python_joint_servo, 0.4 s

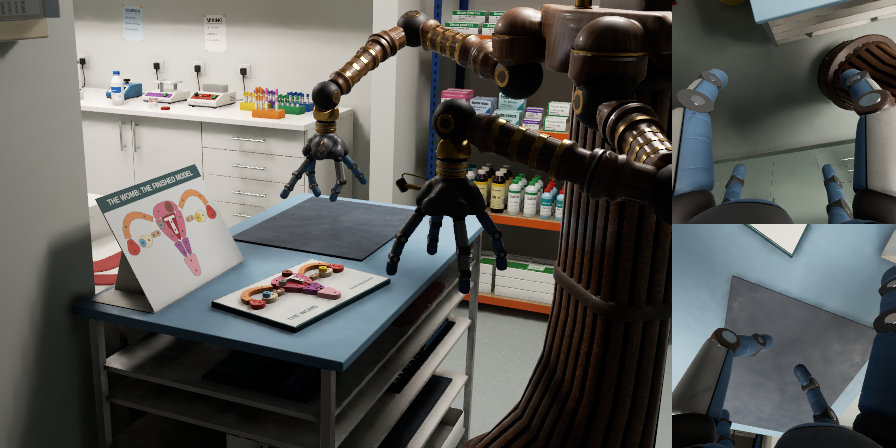R joints 70 105 -111 116 95 -65 103, 579 -416 165, 1 1 -100, 48 -87 0, 50, tips 0 -35 179, 146 0 158, 0 35 179, -146 0 157. L joints 86 78 -83 130 85 -103 132, 478 430 235, 0 0 -100, -2 -100 0, 195, tips 0 110 179, 110 0 179, 0 -110 179, -110 0 179. Torso joints 401. Base. Camera 964 1904 774, -17 -94 -29, -98 17 1
right.servo_j([1.221, 1.827, -1.931, 2.017, 1.659, -1.132, 1.795])
right.gripper.move(0.050)
right.move_thumb(0.000, -0.035, 0.179)
right.move_index(0.146, 0.000, 0.158)
right.move_middle(0.000, 0.035, 0.179)
right.move_ring(-0.146, 0.000, 0.157)
left.servo_j([1.501, 1.355, -1.450, 2.275, 1.478, -1.799, 2.304])
left.gripper.move(0.195)
left.move_thumb(0.000, 0.110, 0.179)
left.move_index(0.110, 0.000, 0.179)
left.move_middle(0.000, -0.110, 0.179)
left.move_ring(-0.110, 0.000, 0.179)
torso.move(0.401)
base.move(0.000, 0.000, 0.000)

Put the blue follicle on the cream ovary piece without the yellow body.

right.servo_j([1.238, 1.827, -1.931, 2.016, 1.661, -1.139, 1.777])
right.move_index(0.145, 0.000, 0.157)
right.move_ring(-0.145, 0.000, 0.158)
